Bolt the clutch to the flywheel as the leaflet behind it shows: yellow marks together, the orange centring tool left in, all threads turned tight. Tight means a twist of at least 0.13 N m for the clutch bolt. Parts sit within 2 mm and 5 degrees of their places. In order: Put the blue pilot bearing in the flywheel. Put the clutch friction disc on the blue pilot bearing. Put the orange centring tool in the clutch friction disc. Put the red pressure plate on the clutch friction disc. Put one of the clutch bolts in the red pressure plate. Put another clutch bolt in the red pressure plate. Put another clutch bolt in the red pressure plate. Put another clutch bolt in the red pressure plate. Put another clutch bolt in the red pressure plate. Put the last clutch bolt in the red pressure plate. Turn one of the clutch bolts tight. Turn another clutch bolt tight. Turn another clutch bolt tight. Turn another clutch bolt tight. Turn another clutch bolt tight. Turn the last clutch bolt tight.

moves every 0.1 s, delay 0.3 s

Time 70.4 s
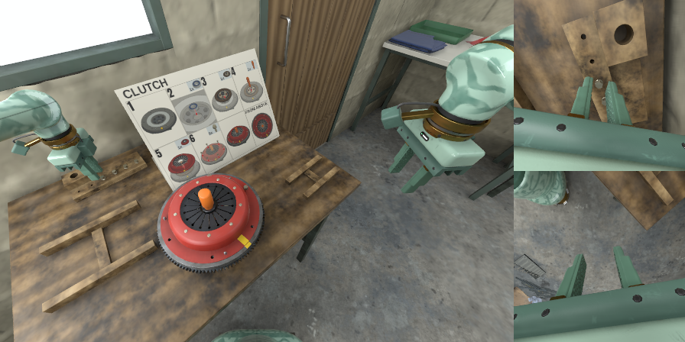C550 R572581313500600500494500600040e627539268 L380617346500600500480500598020e376544277 E500550

L501508500
L500504500
L500501500
hold
hold
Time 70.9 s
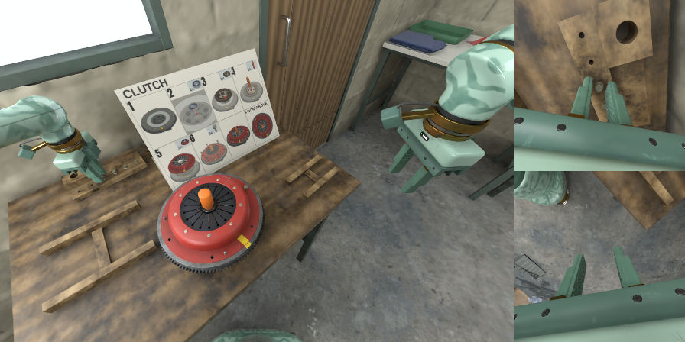C550 R572581312500600500494500600040e627539268 L381621346500600500480500598020e376545277 E500550

L500499500500500500480
hold
hold
hold
L500497499
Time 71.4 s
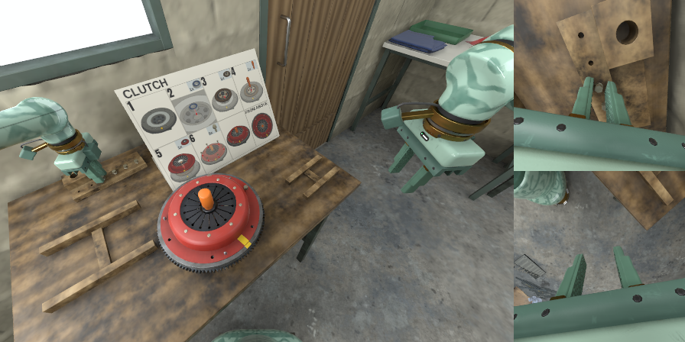C550 R572581312500600500494500600040e627539268 L381621346500600500480500598009e376545277 E500550

L501483499
L503466498
L512452494500502500500
L522448490499504500500
L537458484499505500500
L550474479499505500500e497486496
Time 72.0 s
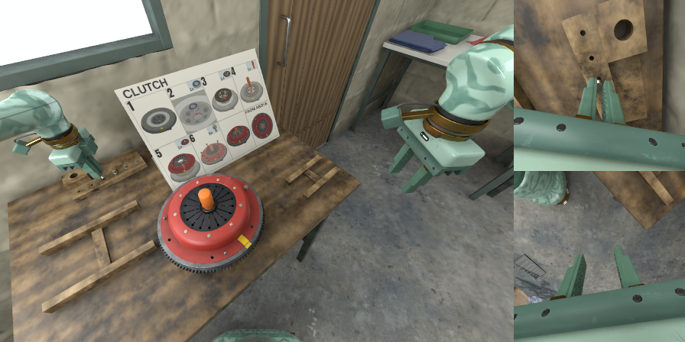C550 R572581312500600500494500600040e627539268 L382612346500600501480499598009e374541275 E500550

L558488476499504500500e500489500
L561496475499504500500
L563500474499504499500
L563501474499505499500
L562501475499505499500
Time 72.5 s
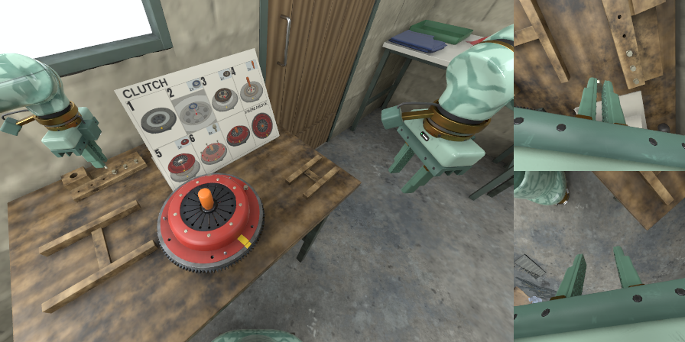C550 R572580312500600500494500600040e627539268 L404596337499600501488499599009e373534273 E500550

L559501475499504500500
L552505478499504500500
L542511482499504499500
L526518489
L512520495
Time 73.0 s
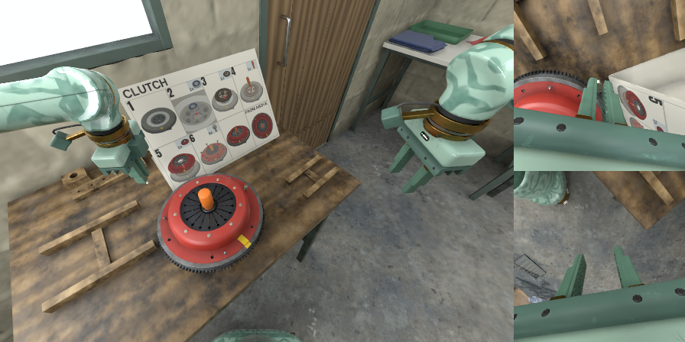C550 R572580312500600500494500600040e627539268 L435597325499600501496499600009e380533282 E500550

L503513498
hold
L500500499
hold
hold
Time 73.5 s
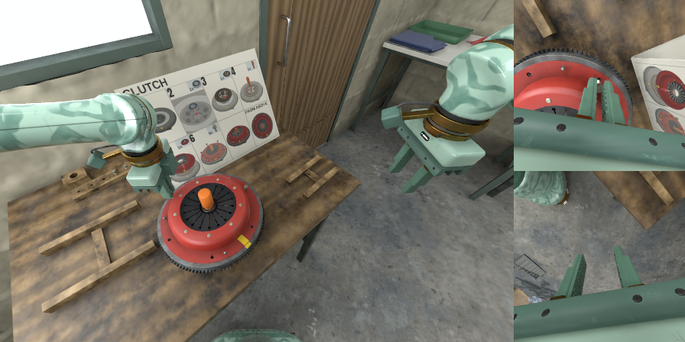C550 R572580312500600500494500600040e627539268 L445604321500600500499500600009e383536286 E500550

L500501500
L500502500
L500503500
L500504500
L500506500
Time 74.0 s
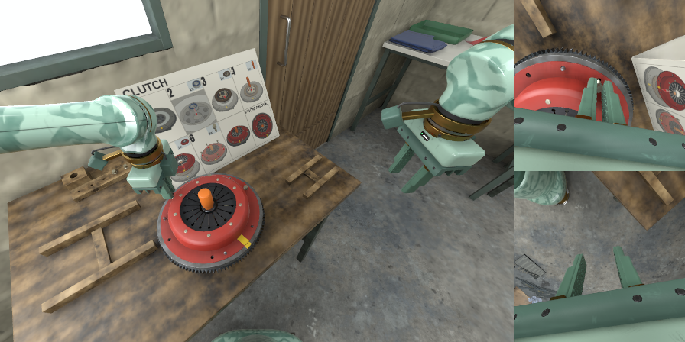C550 R572580312500600500494500600040e627539268 L445605321500600500499500600009e383536286 E500550

L500507499
L500506499
L500505499
hold
hold
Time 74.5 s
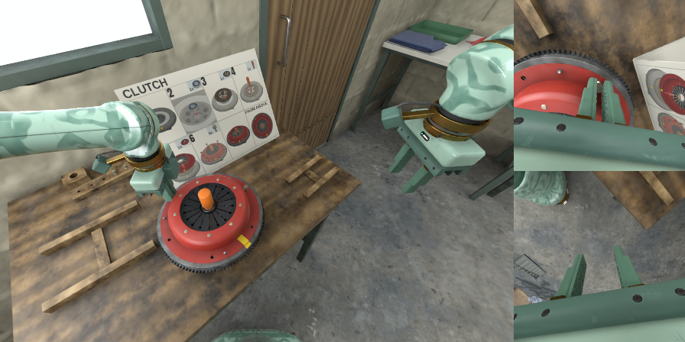C550 R572580312500600500494500600040e627539268 L445608321500600500499500600009e384538286 E500550

hold
L500500500500500500511
hold
hold
hold
L495494500
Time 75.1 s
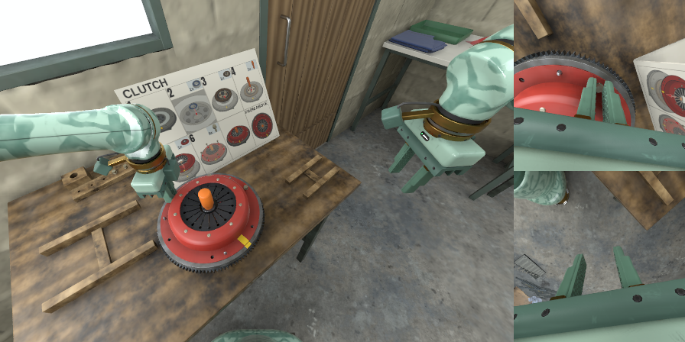C550 R572580312500600500494500600040e627539268 L445609321500600500499500600020e384539286 E500550

L487484502500499500500
L470481505500498500500
L451489509500497500500
L438497512500496500500
L432500513500495500500e477499467
L434500516500495500500
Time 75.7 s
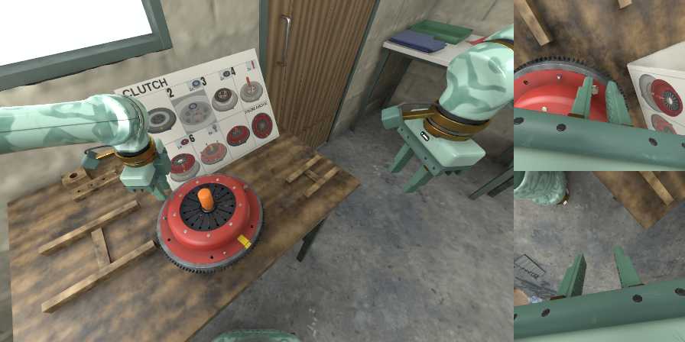C550 R572580312500600500494500600040e627539268 L436603323500600500497500600020e377536279 E500550

L437499523500495501500
L444501534500495501500
L451503547500495501500
L464511547501495501500
L475524539501495501500
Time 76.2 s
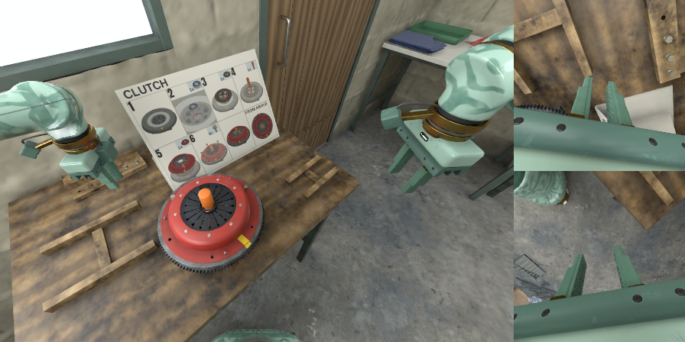C550 R572581313500600500494500600040e627539268 L402603333500600500488500599020e371537270 E500550

L485531526
L492529515501498501500
L497520508
L500510503
hold
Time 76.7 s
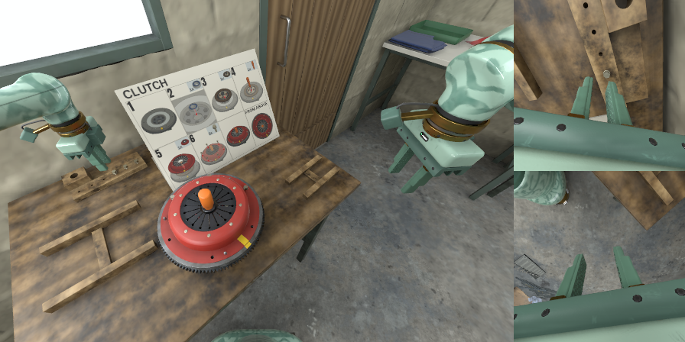C550 R572581313500600500494500600040e627539268 L387614351501600499481501598020e380544282 E500550

hold
hold
hold
hold
L501499500
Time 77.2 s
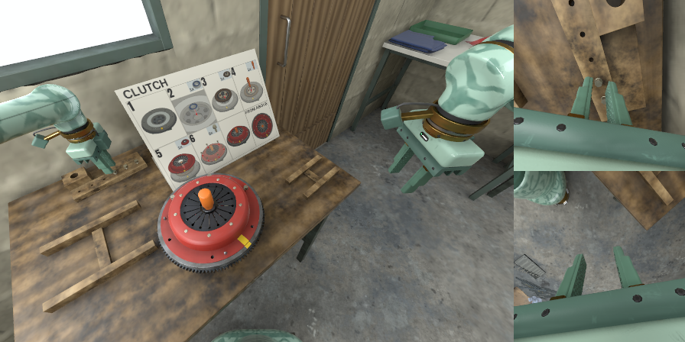C550 R572581313500600500494500600040e627539268 L387617352500600500480500598020e381545283 E500550

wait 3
L500504499
L500508499
L500510499
L500508499
hold
hold
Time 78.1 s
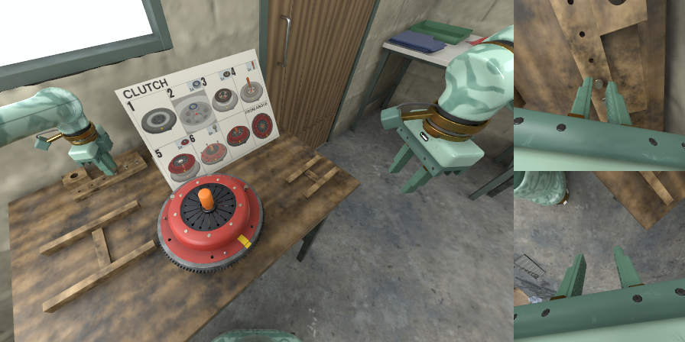C550 R572581313500600500494500600040e627539268 L387620352500600500480500598020e381546283 E500550

hold
L500500500500499500480
hold
hold
hold
L500490499e498492500
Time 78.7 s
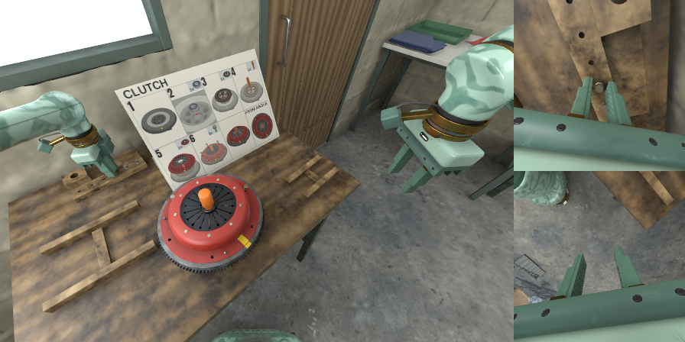C550 R572581313500600500494500600040e627539268 L387621352500600500479500598009e382547283 E500550

L501474498500498500500
L506457494500494500500
L513447486500489500500
L525451476500484500500
L536466465499482499500
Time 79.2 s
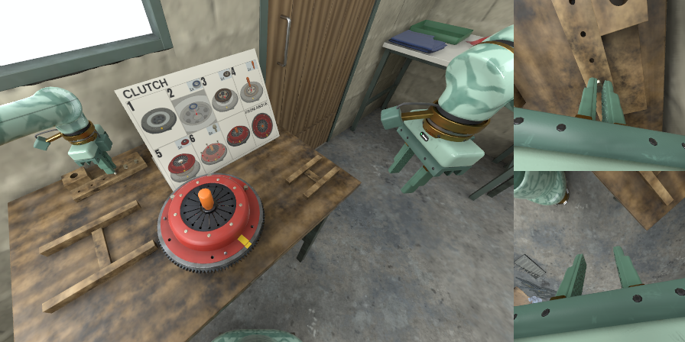C550 R572581312500600500494500600040e627539268 L387615351500600500477500597009e379542281 E500550

L544483458498482499500
L548493455498483499500
L550499453498484499500
L550500452499484499500e497492494
L549500452499484499500
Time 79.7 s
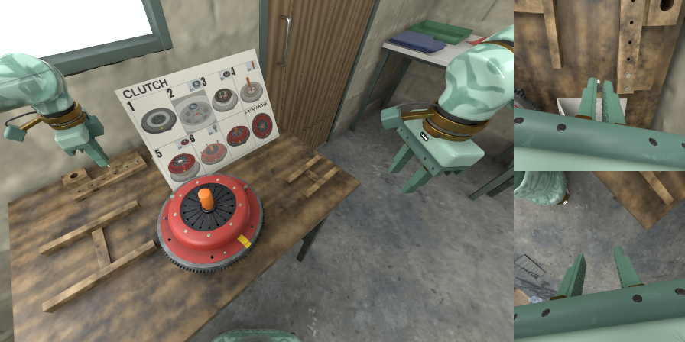C550 R572581313500600500494500600040e627539268 L406597334499600501448499586009e372533272 E500550

L550500452499483499500
L550500453498483500500
L549500454498484500500
L545503457499485499500
L539507463499485499500
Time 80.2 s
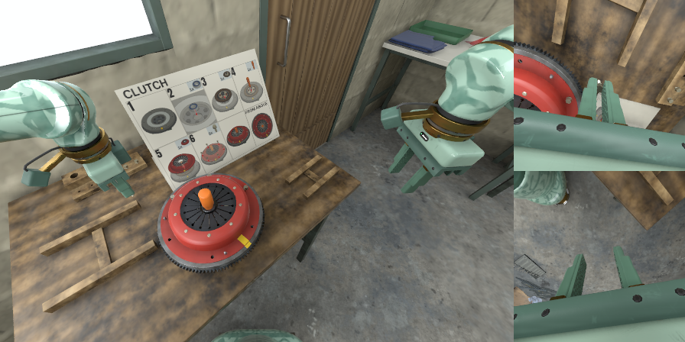C550 R572581313500600500494500600040e627539268 L430597313500600501428499569009e373530272 E500550

L528513473499488499500
L516519485499493499500
L506518494
L501510498500499500500
hold
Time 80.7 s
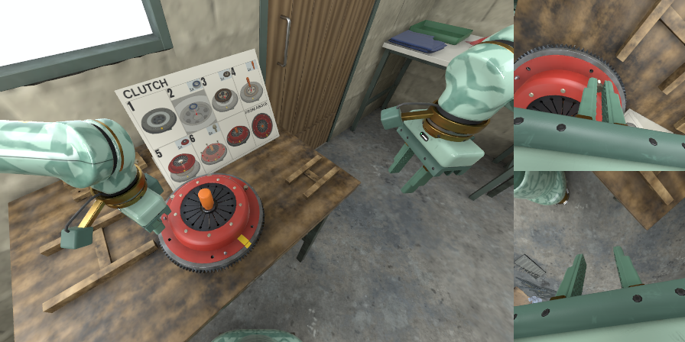C550 R572581313500600500494500600040e627539268 L449601295500600500413500550009e380529283 E500550

hold
hold
L500501500
L500502500
L501504500
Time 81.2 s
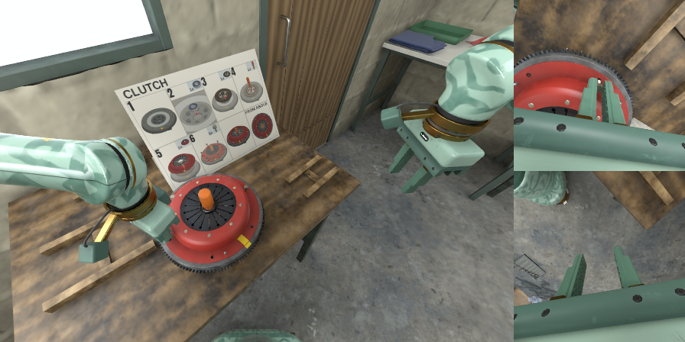C550 R572581313500600500494500600040e627539268 L449604294500600500413500548009e381531283 E500550

L501505500
L500506500
L500506500
L500506500
L500505499
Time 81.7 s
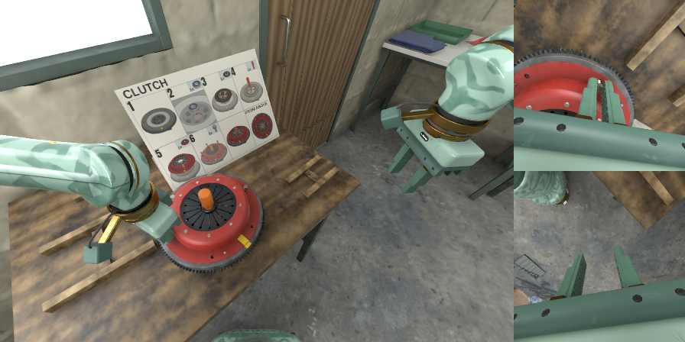C550 R572581313500600500494500600040e627539268 L450607295500600500413500549009e381532284 E500550

L500503499
hold
hold
L500500500500500500511
hold
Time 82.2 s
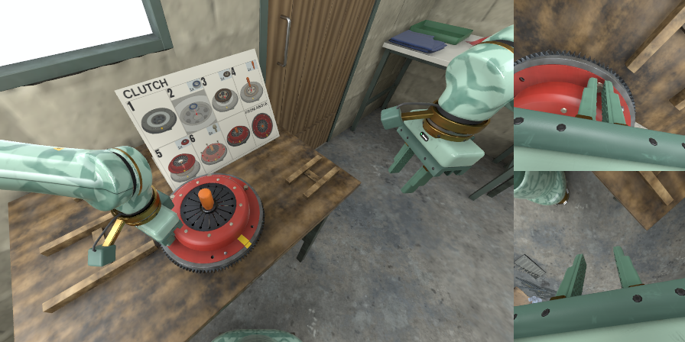C550 R572581313500600500494500600040e627539268 L450609295500600500413500548009e382534284 E500550

hold
L500500499
L497494503500502499500
L491484509500505499500
L478481521500509500500
L465489534500513500500
